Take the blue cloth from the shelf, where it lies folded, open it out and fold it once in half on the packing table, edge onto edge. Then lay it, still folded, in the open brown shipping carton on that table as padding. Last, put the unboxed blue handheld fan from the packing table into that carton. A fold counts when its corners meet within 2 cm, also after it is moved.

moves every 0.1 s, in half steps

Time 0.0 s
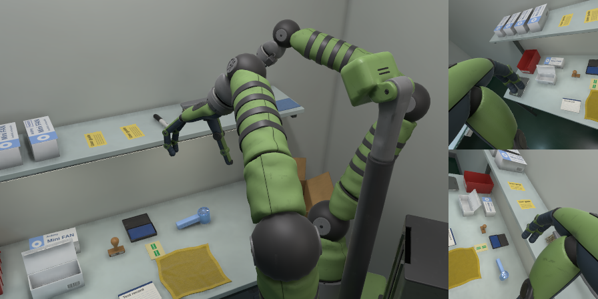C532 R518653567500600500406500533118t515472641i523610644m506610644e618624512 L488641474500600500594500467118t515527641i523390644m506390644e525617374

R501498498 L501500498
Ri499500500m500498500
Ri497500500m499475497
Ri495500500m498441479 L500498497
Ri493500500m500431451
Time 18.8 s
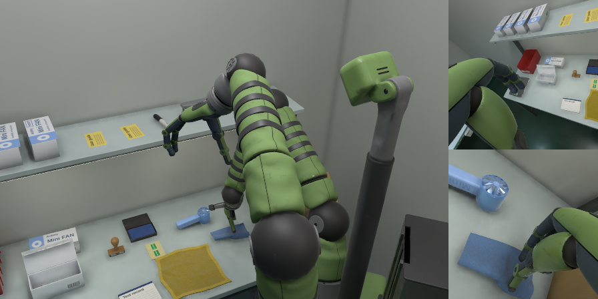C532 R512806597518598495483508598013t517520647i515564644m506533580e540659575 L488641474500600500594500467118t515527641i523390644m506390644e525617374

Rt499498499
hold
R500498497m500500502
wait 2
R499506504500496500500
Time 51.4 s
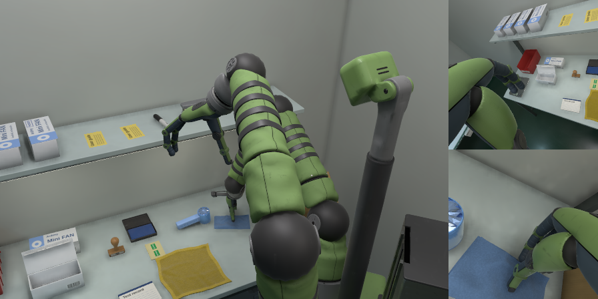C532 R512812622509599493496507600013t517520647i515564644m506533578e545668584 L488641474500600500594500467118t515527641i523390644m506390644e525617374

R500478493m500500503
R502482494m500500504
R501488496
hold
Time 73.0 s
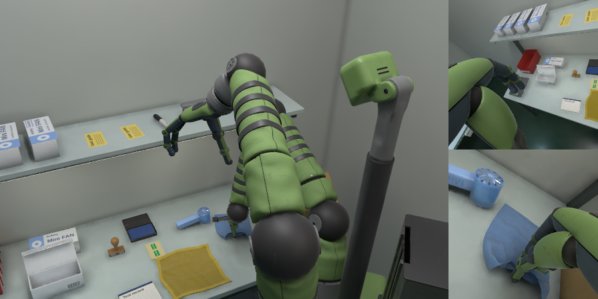C532 R513813595508599508492493599000t516533646i515547643m507535571e539670582 L488641474500600500594500467118t515527641i523390644m506390644e525617374

hold
hold
hold
hold
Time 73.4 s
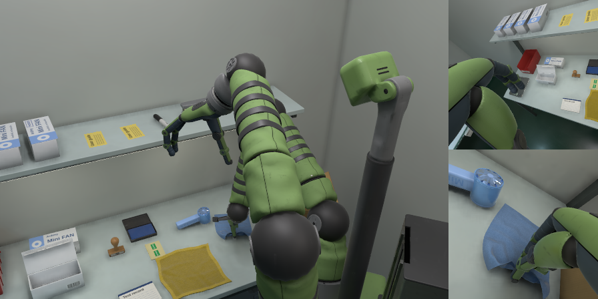C532 R513813595508599508492493599000t516533646i515547643m507535571e539670582 L488641474500600500594500467118t515527641i523390644m506390644e525617374

hold
hold
Rt499506500i500495498m500500498
Rt499496501i500506500m500498504
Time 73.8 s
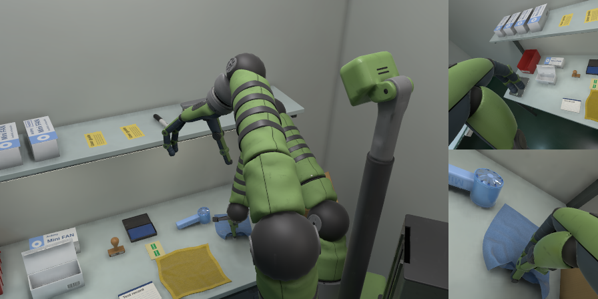C532 R513813595508599508492493599000t516533646i515547643m507535571e539670582 L488641474500600500594500467118t515527641i523390644m506390644e525617374

Rt499487501i500515501m500500505
Rt499485500i500516501m500501506
Rm500501505
Rt498495500m500500503
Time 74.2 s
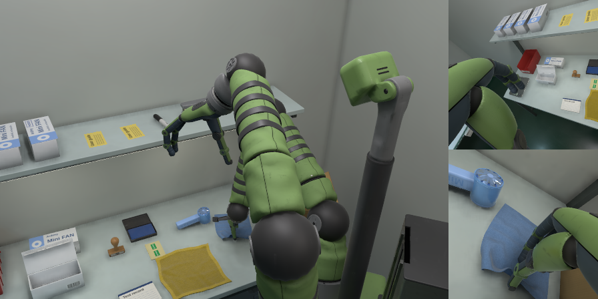C532 R513813595508599508492493599013t516521647i515563644m506534577e539670582 L488641474500600500594500467118t515527641i523390644m506390644e525617374

Rm500500503
hold
Rm501500503
hold
R501484498
R502466501
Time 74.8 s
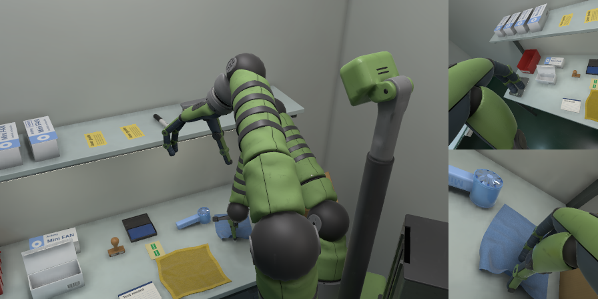C532 R513812595508599508492493599014t517519647i515564644m506533578e540670582 L488641474500600500594500467118t515527641i523390644m506390644e525617374

R500454507494502498500
R499456514485502496500
R500464517481504496500
R498474516482502497500
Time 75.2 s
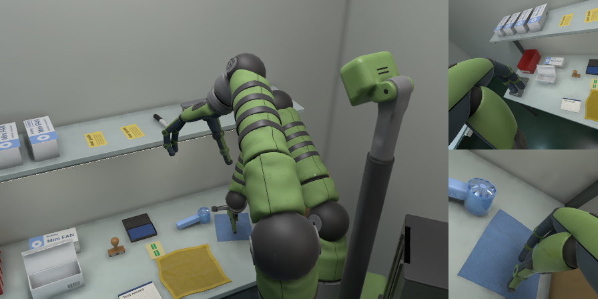C532 R513805598510599500493501600014t517519647i515564644m506533578e544662579 L488641474500600500594500467118t515527641i523390644m506390644e525617374

R500484510487502498500
hold
hold
hold
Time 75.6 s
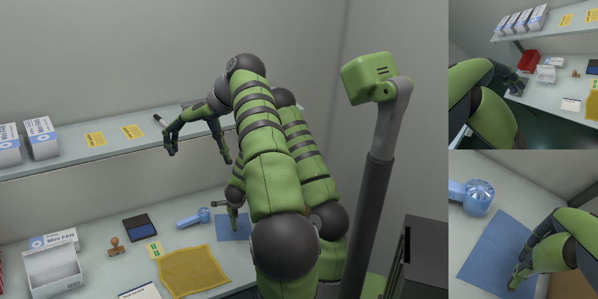C532 R513804598511599496494505600014t517519647i515564644m506533579e546659578 L488641474500600500594500467118t515527641i523390644m506390644e525617374

Rt498499499m500500503
hold
R500498507m500501503
R498500526
R497504555500498500500t499498499
R494510588500498503500e505516514
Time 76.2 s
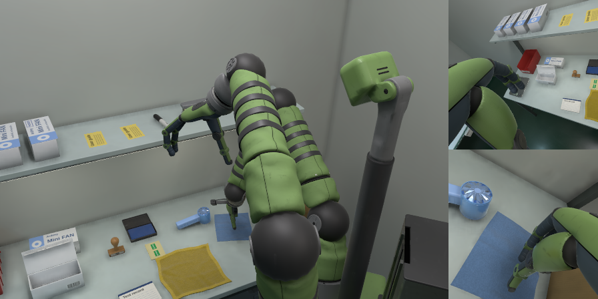C532 R513805602511599496494505600013t517520647i515564644m506533580e546660579 L488641474500600500594500467118t515527641i523390644m506390644e525617374

R494514612500496503500m500500502
R492516624
R492520614500498503500
R495528581500498503500
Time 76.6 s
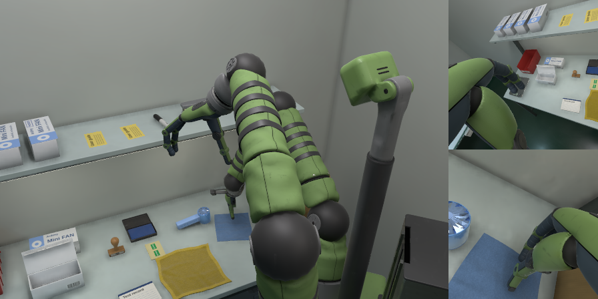C532 R511808622510599495492506600013t517521647i515564644m506533580e547665582 L488641474500600500594500467118t515527641i523390644m506390644e525617374

R498530546
R500522517t499497498m500500502
hold
hold
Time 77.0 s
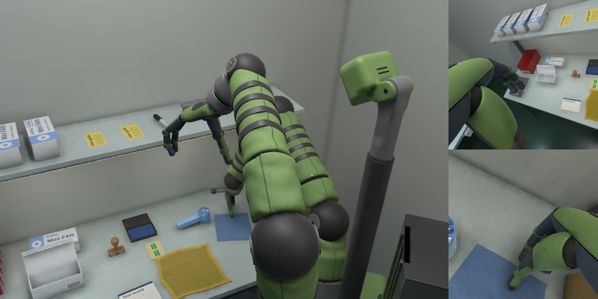C532 R511812628509599495491506599011t517523647i515564644m506534581e546669585 L488641474500600500594500467118t515527641i523390644m506390644e525617374

hold
hold
R501500498
R501504498
R501508498
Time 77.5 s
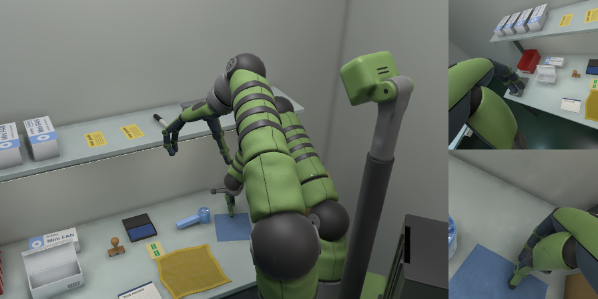C532 R511813628509599495491505599010t517523647i515564644m506534581e546670585 L488641474500600500594500467118t515527641i523390644m506390644e525617374

R501508498
R501510498
R501510498
R501510498
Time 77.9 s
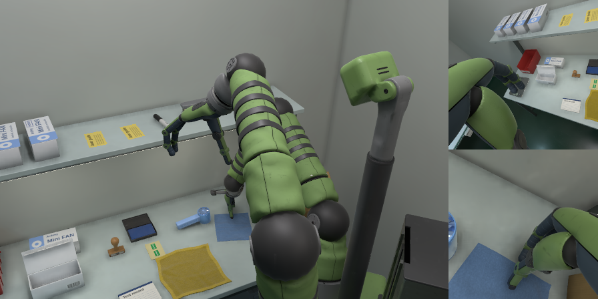C532 R511814629509599496491505599010t517523647i515563644m506534581e546671586 L488641474500600500594500467118t515527641i523390644m506390644e525617374

R501498498t498494499
Rt498493499m500500501
R502498497t497492499
hold
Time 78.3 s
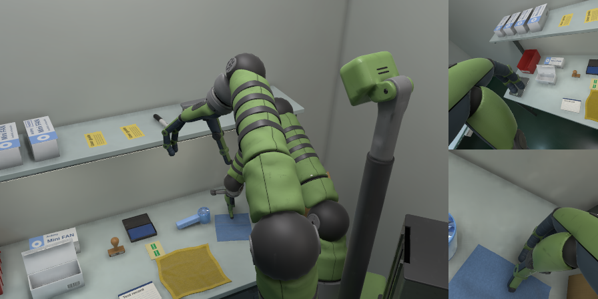C532 R511814629509599496491505599014t516519647i515563644m506533581e546671586 L488641474500600500594500467118t515527641i523390644m506390644e525617374

Rt497494499m501500500
Rt497495500
hold
Rt498502500i500497500
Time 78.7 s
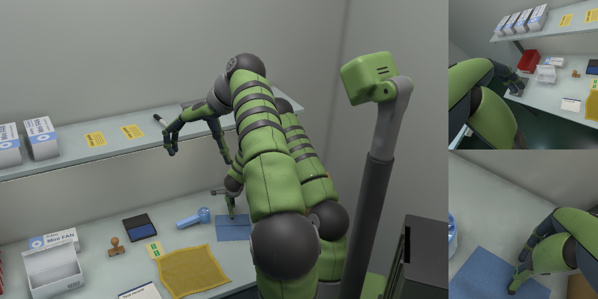C532 R511814628509599496491505599016t516517647i515564644m506532581e546671586 L488641474500600500594500467118t515527641i523390644m506390644e525617374

Rt499504500i500495500
Rt499504500i500495500
Rt499505500i500495500m500501500
Rt499505500i500495500
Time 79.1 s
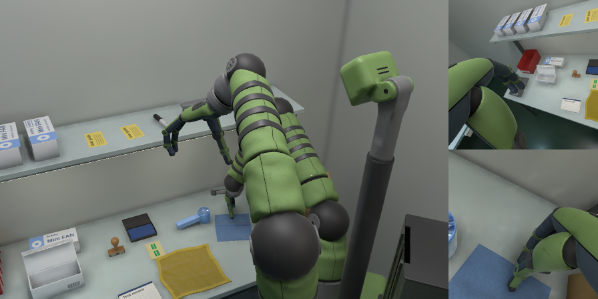C532 R511814628509599495491505599009t516521647i515558644m506533581e546671586 L488641474500600500594500467118t515527641i523390644m506390644e525617374

Ri500495500
Rt499505500i500494500
R500500497t499505500i500494500
Ri500494500
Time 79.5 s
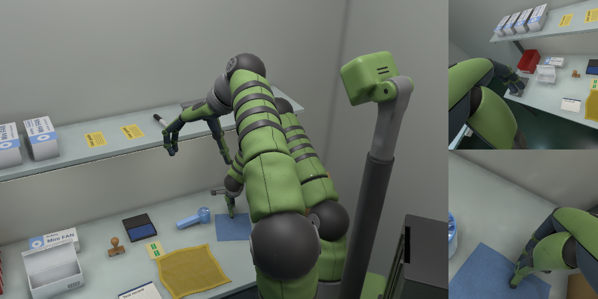C532 R511814628509599495491505599002t516525647i515551644m506534581e546671586 L488641474500600500594500467118t515527641i523390644m506390644e525617374

Rt499505500i500494500
R501500498i500494500
Ri500494499
R501502498t499505499i500494499
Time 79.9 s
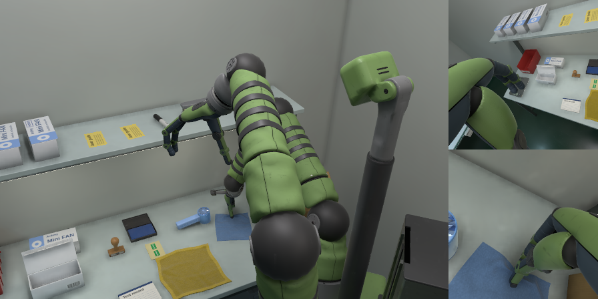C532 R511814628509599495491505599000t516527647i515544644m506534581e546671586 L488641474500600500594500467118t515527641i523390644m506390644e525617374

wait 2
Rt499503500i500497499m500499500
R501500498t499507500i501493497m500499498
Rt500511500i502489495m500500496
Rm500500496
Rm500500496
Rm501500496
hold
Rm500500496
Rm500500496
hold
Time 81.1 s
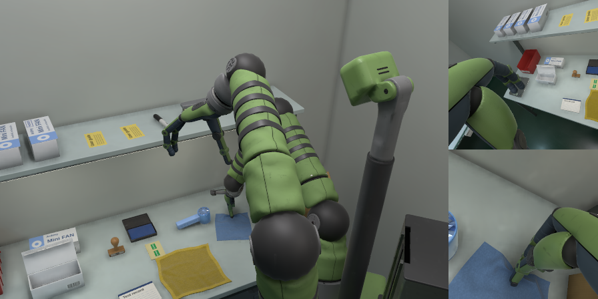C532 R511814628509599495491505599000t516528646i515542644m506535576e546671586 L488641474500600500594500467118t515527641i523390644m506390644e525617374

Rm501500496
R502502497
hold
R502500497
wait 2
R503480490501500498500
R504462481
R504444468
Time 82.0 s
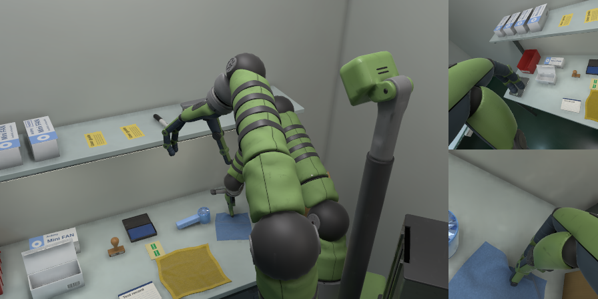C532 R511811627510599496491505599000t516528646i515542644m506535576e546669585 L488641474500600500594500467118t515527641i523390644m506390644e525617374

R505438456501500498500
R506446442
R507458430
R509476422501500498500
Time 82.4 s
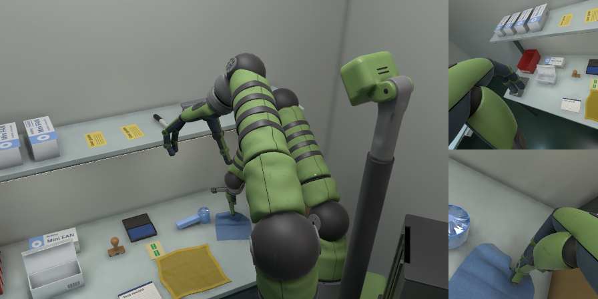C532 R512803617510599496491505600000t516528646i515542644m506535576e548660580 L488641474500600500594500467118t515527641i523390644m506390644e525617374

R508494419506498499500
R508514419510498500500
R507530423512498501500
R507540428514500501500
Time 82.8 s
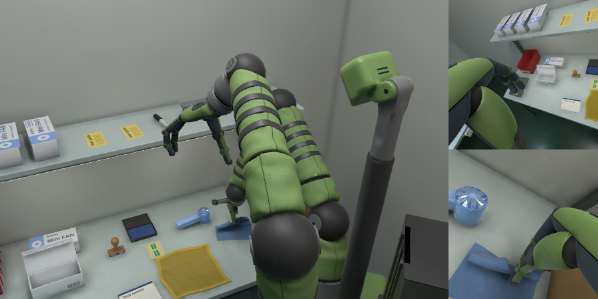C532 R513805604510599502490499600000t516528646i515542644m506535576e547660579 L488641474500600500594500467118t515527641i523390644m506390644e525617374

R506542432516498502500
R506540442516498502500
R505534454513498502500
R504522471
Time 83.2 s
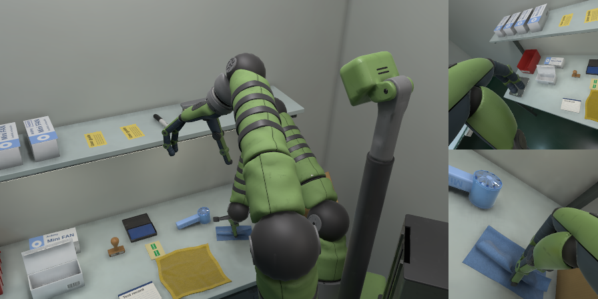C532 R514812595509599511489490599000t516528646i515542644m506535576e540669582 L488641474500600500594500467118t515527641i523390644m506390644e525617374

R501510486
hold
hold
hold
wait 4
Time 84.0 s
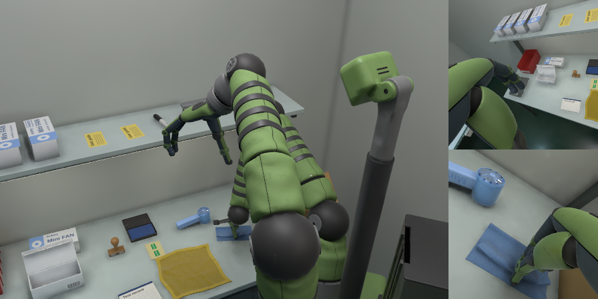C532 R514813594509599511489490599000t516528646i515542644m506535576e539671583 L488641474500600500594500467118t515527641i523390644m506390644e525617374

Rm500500497
Rt499504500i500500498m500499498
Rt499492500i499517500m500499501
Rt499483500i499525501m500498504
Rt499482499i499521500m500498504
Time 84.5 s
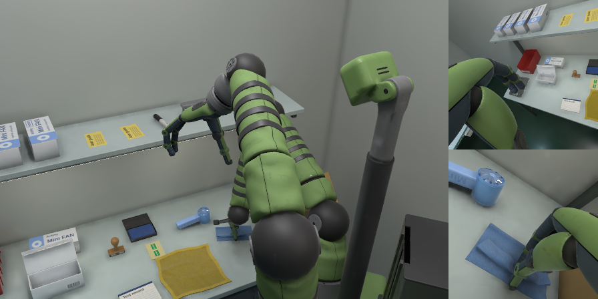C532 R514813594509599511489490599013t516519647i515560644m506533579e539671583 L488641474500600500594500467118t515527641i523390644m506390644e525617374

Rt499488499i501517500m500500502
Ri501508500m500501501
hold
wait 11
R502494497
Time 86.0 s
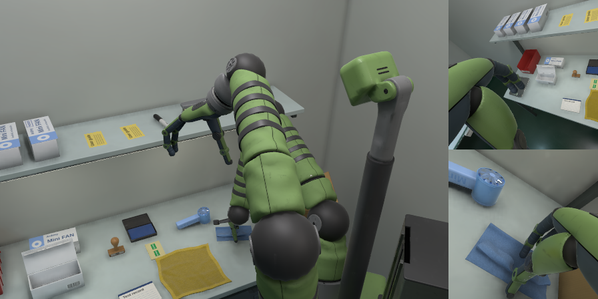C532 R514813594509599511489490599024t516513646i515571644m506533581e539671583 L488641474500600500594500467118t515527641i523390644m506390644e525617374

R502492497
R501492498
R501494498
hold
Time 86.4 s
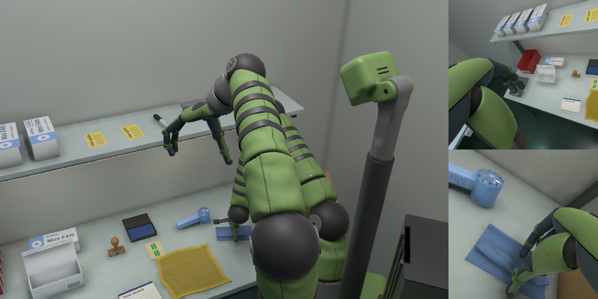C532 R514812594509599511489490599024t516513646i515571644m506533581e539671582 L488641474500600500594500467118t515527641i523390644m506390644e525617374

hold
hold
R500494503498506499500t499494500i500504500
R501488506497514498500t499488499i500510500
R497482510492526497500t499486498i500512500
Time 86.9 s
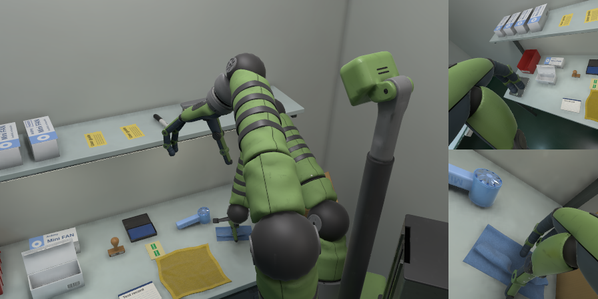C532 R514812595510599510492491599031t516508646i515575644m506533581e539670582 L488641474500600500594500467118t515527641i523390644m506390644e525617374

R498478513488534496500m501500500
R496476515487540498500t499495499
R498478516488542496500
R498484513491544498500
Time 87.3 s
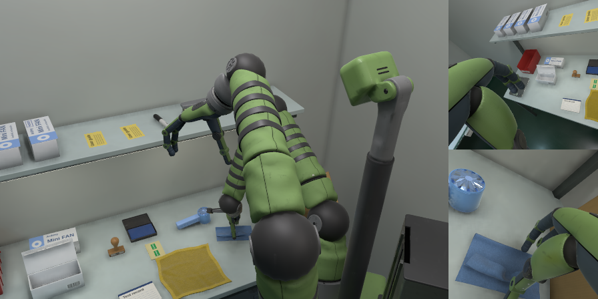C532 R514808597513599501514497599045t515498645i515584644m507533581e540666580 L488641474500600500594500467118t515527641i523390644m506390644e525617374

R499490512494544498500
R497494510496546499500
R500496510496546499500
R500496510497546500500
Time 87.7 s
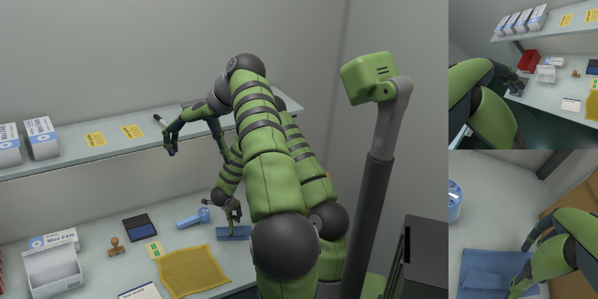C532 R513807599513599494540501592045t515498645i515584644m507533581e539666580 L488641474500600500594500467118t515527641i523390644m506390644e525617374

R502496511497546500500
R502496511498546499500
R502496511498546499500
R502496511498546499500
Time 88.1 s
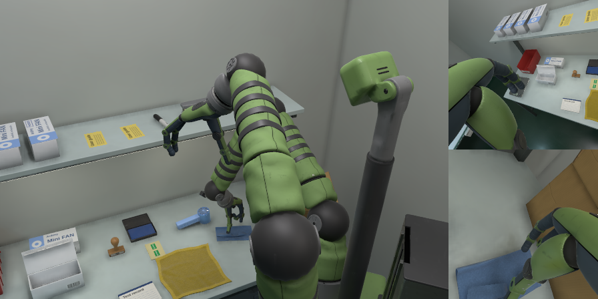C532 R513807601511599489564502577045t515498645i515584644m507533581e539669581 L488641474500600500594500467118t515527641i523390644m506390644e525617374

R500496510497546500500
R502496511497546500500
R502496511497546500500
R502498511498546499500
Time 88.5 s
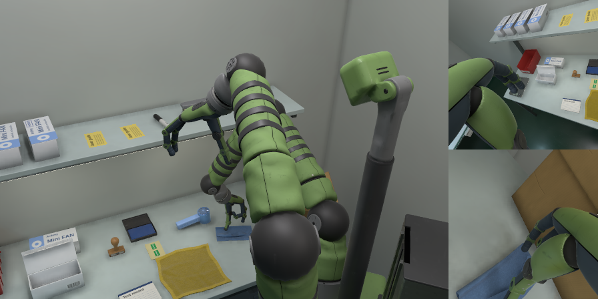C532 R513807603507599485582503557045t515498645i515584644m507533581e539671583 L488641474500600500594500467118t515527641i523390644m506390644e525617374

R502500511498546499500
R500506513500546500500
R502508514500546500500e508530519
R502510514500544500500
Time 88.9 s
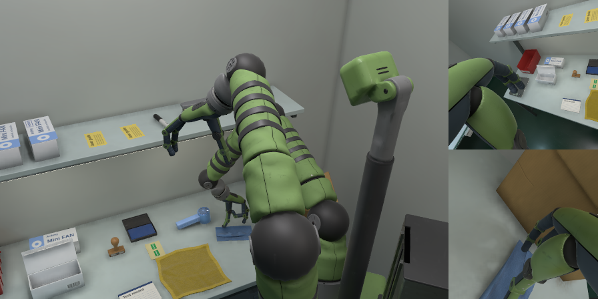C532 R513808605503599483595503532045t515498645i515584644m507533581e540675585 L488641474500600500594500467118t515527641i523390644m506390644e525617374

R502510514500540500500
R500508510500532500500
R500506507502524501500
R502502504500516500500
